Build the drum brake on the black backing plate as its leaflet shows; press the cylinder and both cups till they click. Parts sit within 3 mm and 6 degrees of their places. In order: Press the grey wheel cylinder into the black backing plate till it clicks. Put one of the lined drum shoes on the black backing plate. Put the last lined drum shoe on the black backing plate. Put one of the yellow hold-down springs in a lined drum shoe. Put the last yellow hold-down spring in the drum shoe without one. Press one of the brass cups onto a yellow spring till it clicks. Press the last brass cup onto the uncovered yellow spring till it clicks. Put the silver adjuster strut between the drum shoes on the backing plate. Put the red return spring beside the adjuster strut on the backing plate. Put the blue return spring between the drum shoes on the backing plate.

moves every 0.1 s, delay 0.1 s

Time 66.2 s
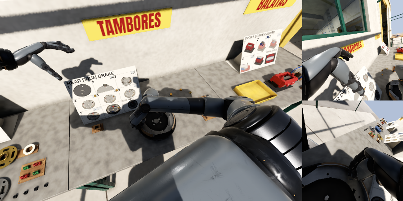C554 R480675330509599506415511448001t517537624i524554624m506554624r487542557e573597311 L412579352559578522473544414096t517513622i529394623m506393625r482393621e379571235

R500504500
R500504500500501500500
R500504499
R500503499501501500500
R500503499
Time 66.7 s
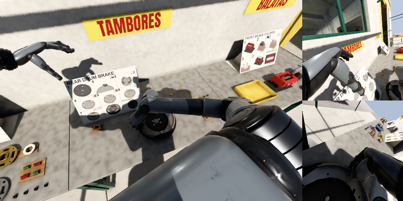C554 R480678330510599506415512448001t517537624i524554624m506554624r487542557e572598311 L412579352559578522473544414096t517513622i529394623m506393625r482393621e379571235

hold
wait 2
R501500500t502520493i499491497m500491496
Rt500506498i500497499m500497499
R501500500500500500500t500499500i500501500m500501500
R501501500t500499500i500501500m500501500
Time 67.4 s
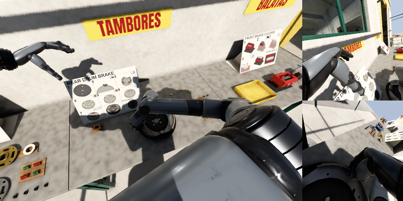C554 R480678330510599506415512449002t516536624i524555624m506554625r487542557e572599311 L412579352559578522473544414096t517513622i529394623m506393625r482393621e379571235

Rt500499500i500502500m500502500
Rt500498500i500502500m500502500
R500500500t500494500i501506500m500507500r500499502
Rt500495500i501507500m500508500r500499505
Rt500497500m500505500r500499505
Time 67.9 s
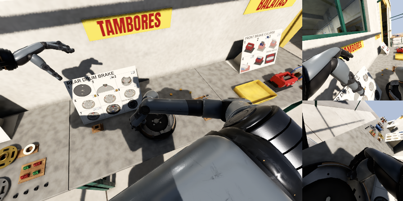C554 R480679330510599506415512449012t516531624i525560624m506560625r487541558e572599310 L412579352559578522473544414096t517513622i529394623m506393625r482393621e379571235

Ri500502500r500499506
Rt501501500r500499505
hold
Rr500500502
hold
hold
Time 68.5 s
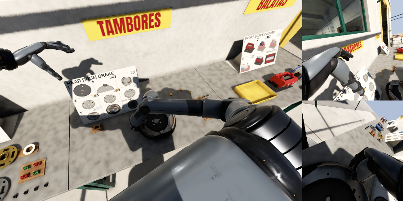C554 R480679330510599506415512449017t517530624i525563624m506564625r487540566e571599311 L412579352559578522473544414096t517513622i529394623m506393625r482393621e379571235

R500482500
R502465501500501500500
R508460506499505501500
R516465511498511502500
R522477515498515502500
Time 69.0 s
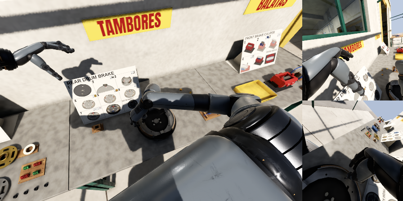C554 R482665332509599505412511453017t517530624i525563624m506564625r487540567e576594312 L412579352559578522473544414096t517513622i529394623m506393625r482393621e379571235

R525488518497517502500
R526494519497518503500
R526495519497518503500
R525495518498518503500
R525495518498518503500
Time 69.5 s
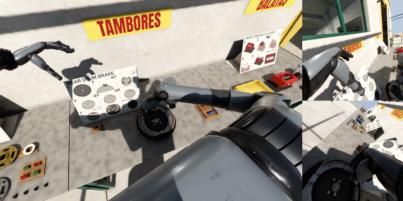C554 R495659341505600498401505484017t517530624i525563624m506564625r487540567e589586306 L412579352559578522473544414096t517513622i529394623m506393625r482393621e379571235

R525495518498518503500
R525494518498518503500e516485489
R525494517498518503500e515485489
R525495517497518503500e513487489
R525495517497518503500
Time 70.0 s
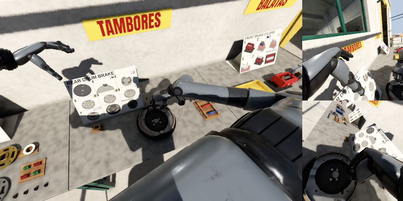C554 R508656351498600494402499518017t517530624i525563624m506563625r487540567e598579300 L412578352559578522473544414096t517513622i529394623m506393625r482393621e379571235

R525495518498518502500
R525495518498518502500
R526494519498518503500
R526494519498518503500
R526494518499518503500
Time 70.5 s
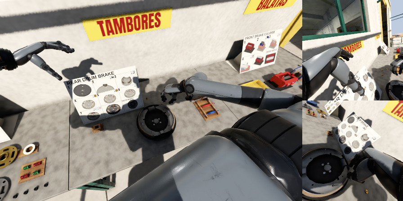C554 R522653361490599491414496550017t517530624i525563624m506563625r487540567e603574294 L412579352559578522473544414096t517513622i529394623m506393625r482393621e379571235

R527494518500518503500
R527494518500518503500
R526494518501518503500
R526495518502518503500
R526495517502519503500
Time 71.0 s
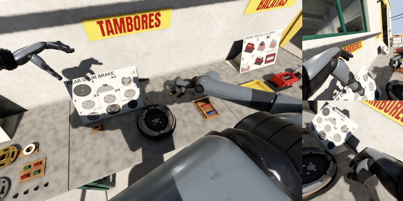C554 R536650371482598496436491576017t517530624i525563624m506563625r487540567e607573286 L412578352559578522473544414096t517513622i529394623m506393625r482393621e379571235

R525495517502519503500
R525495517502518503500
R525494516503518502500
R524495516503518502500
R524495516502518503500
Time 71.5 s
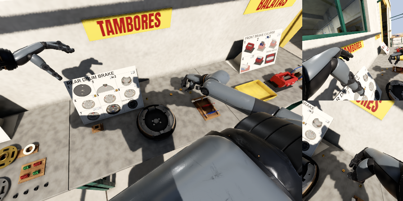C554 R549647380478597507466485593017t517530624i525563624m506563625r487540567e606582276 L412579352559578522473544414096t517513622i529394623m506393625r482393621e379571235

R524494517502518503500
R524495516502518503500
R524495516503518503500
R524495517503518503500
R524495516502518503500
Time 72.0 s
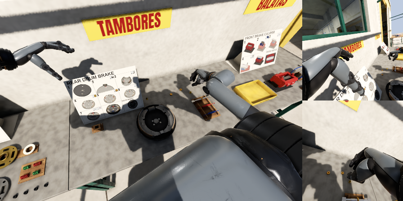C554 R562644390476595519500480598017t517530624i525563624m506563625r487540567e599595271 L412578352559578522473544414096t517513622i529394623m506393625r482393621e379571235

R523495516502517502500
R520495515502515502500
R517496512502513502500
R514497509501511501500
R510498507501508501500
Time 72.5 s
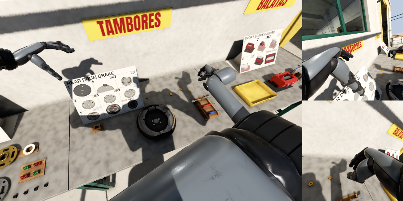C554 R573642398478593529528478593017t517530624i525563624m506563625r487540567e590604272 L412579352559578522473544414096t517513622i529394623m506393625r482393621e379571235

R506498504
hold
R500500500
R499500500500501500500
hold
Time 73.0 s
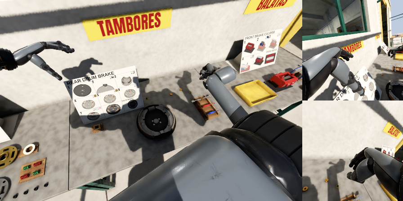C554 R575641400479593530533477592017t517530624i525563624m506563625r487540567e588606273 L412578352559578522473544414096t517513622i529394623m506393625r482393621e379571235

hold
R500500500
hold
R500502500 L500502500
R500507500e502506500 L500507500e500508500
R500515500e502514500 L500515500e500516500
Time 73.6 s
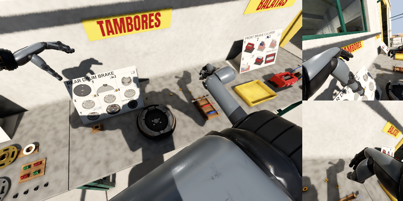C554 R575641400480593531534477591017t517530624i525563624m506563625r487540567e587606273 L412579352559578522473544414096t517513622i529394623m506393625r482393621e379571235

R500522500e501520499 L500522500e500521499
R500526500e498522499 L500526500e500523499
R500524500e499522499 L500524500e500522499
R500521500e500521500 L500521500e500522500
R500520499e500521500 L499520499e500521500
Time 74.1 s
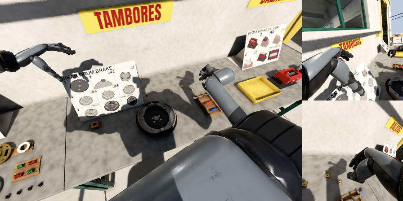C554 R575643400480593531534477591017t517530624i525563624m506563625r487540567e588605273 L412580352559578522473544414096t517513622i529394623m506393625r482393621e379571235

R501520499e500521500 L500521499e500521500
R500521500e500521500 L500521500e500521500
R500520500e500521500 L500520500e500520500
R500515500e502519500 L500515500e499518501
R500508500e502513500 L500508500e499512501
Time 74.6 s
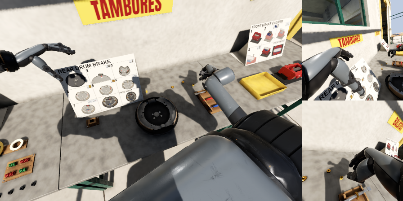C554 R575642400480593530534477591017t517530624i525563624m506563625r487540567e588605273 L412580352559578522473544414096t517513622i529394623m506393625r482393621e379571235

hold
hold
L500500499
hold
R500501500t500499500i500501500m500501500
R500511500t500494500i501506500m500506500
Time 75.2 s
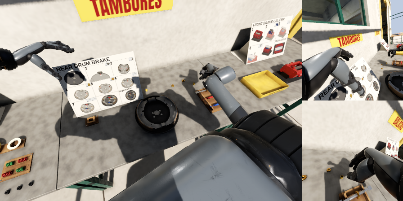C554 R575641400480593531534477591017t517530624i525563624m506563625r487540567e588606273 L412578352559578522473544414096t517513622i529394623m506393625r482393621e379571235

R499524499t500493500i501507500
R499530499500499500500m500505500
R499526500i500502500
R500518500
R500509499
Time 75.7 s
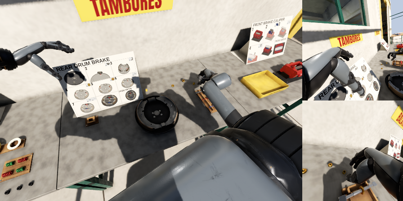C554 R575652399479593530533477592030t517524624i526570624m506570625r487540567e585609273 L412578352559578522473544414096t517513622i529394623m506393625r482393621e379571235

hold
hold
hold
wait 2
R498504508495501496500
R497509515490501493500
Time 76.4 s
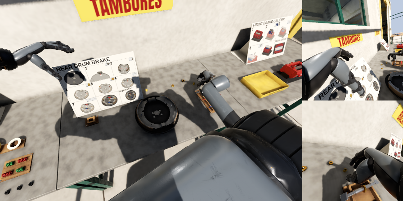C554 R575654399479593530533477592030t517523624i526570624m506570625r487540567e584609273 L412578352559578522473544414096t517513622i529394623m506393625r482393621e379571235

R496510519487502492500
R497511518487502491500
R496510518487502491500
R496511516487502492500
R497513513490501494500
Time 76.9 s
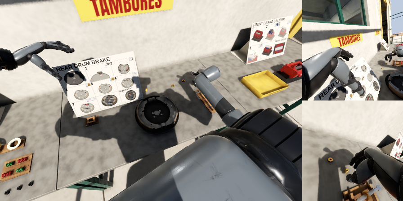C554 R574660407494599509533493594030t517523624i526570624m506570625r487540567e580607290 L412579352559578522473544414096t517513622i529394623m506393625r482393621e379571235

R498517509494500496500
R499517504497500497500
R500514501
R500508499
hold
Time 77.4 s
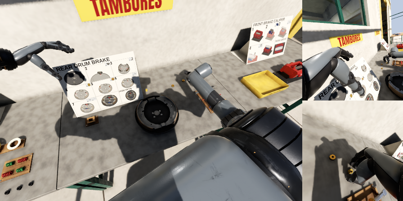C554 R573668411502600498534501594030t517523624i526570624m506570625r487540567e574605300 L412579352559578522473544414096t517513622i529394623m506393625r482393621e379571235

hold
R500500500
Rt500504500i500498500m500497500
Rt500507500i500496500m500495500
Rm500495500
Rt500506500i500496500m500495500
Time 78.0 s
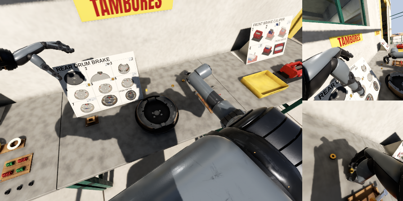C554 R573668411502600499534501594023t517528624i525568624m506567625r487540567e573606300 L412578352559578522473544414096t517513622i529394623m506393625r482393621e379571235

Rt500505500i500496500m500495500
Rt500505500i500496500m500495500
Rt500506499i500496500m500494499
Rt500506499i500496500m500494499
Rt500503500i500496500m500497500
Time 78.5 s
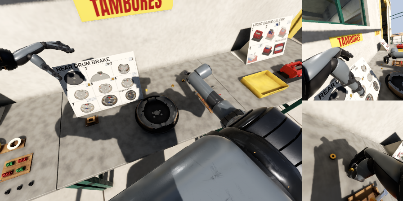C554 R573668411502600499534501594009t517535624i525562624m506559625r487540567e573606300 L412578352559578522473544414096t517513622i529394623m506393625r482393621e379571235

Rt499500500m500501500
Rt500505498i500499499m500498499
Rt501510496i500497498m500495497r500500497
Ri500497499m500495498
Rt501508498r500500497
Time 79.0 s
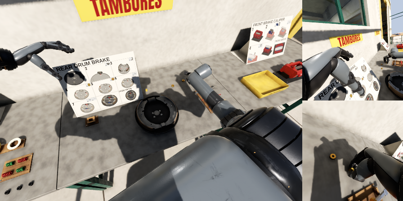C554 R573668411502600499534501594006t517537623i525561624m506558624r487540565e573606300 L412578352559578522473544414096t517513622i529394623m506393625r482393621e379571235

Ri500496499r500500497
Rr500500497
Rr500500497
R500499500
R500492500r500501497
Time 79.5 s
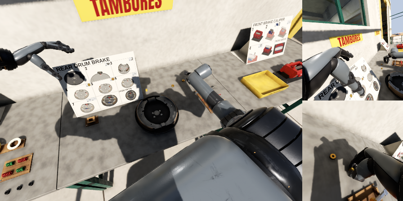C554 R573668411502600499534501594006t517536623i525561624m506558624r487540560e573606300 L412578352559578522473544414096t517513622i529394623m506393625r482393621e379571235

R499482499
R496469494
R492460489r500501498e516495490
R487456483500499500500
R482458477499497501500t501510497i500495499m500495498r500501499
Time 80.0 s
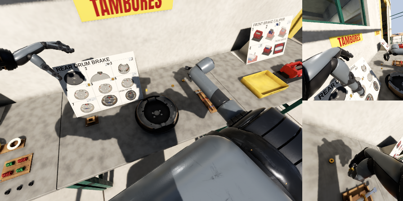C554 R570654408502600499534500594006t517537623i525561624m506558624r487542557e578604297 L412579352559578522473544414096t517513622i529394623m506393625r482393621e379571235

R477468470499491500500t501511496i500494498m500494497r500501500
R473479465499486500500
R471490463499483500500
R471495464499482500500
R471499465499481501500e515496476
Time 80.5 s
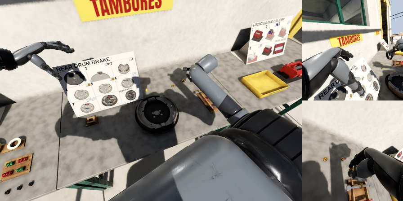C554 R557641391502600499513500599005t517537623i525560624m506558624r486543557e586604285 L412579352559578522473544414096t517513622i529394623m506393625r482393621e379571235

R472500465499481501500
R472500464499481501500
R472499464499481500500
R472499465500481500500
R471499465499481501500
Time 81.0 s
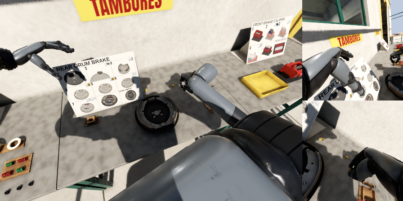C554 R542640372502600499478501598005t517537623i525560624m506558624r486543557e593602273 L412578352559578522473544414096t517513622i529394623m506393625r482393621e379571235

R472499465499482501500
R473500466499482501500
R476500469499484501500
R479502473499487500500
R486510483500491500500
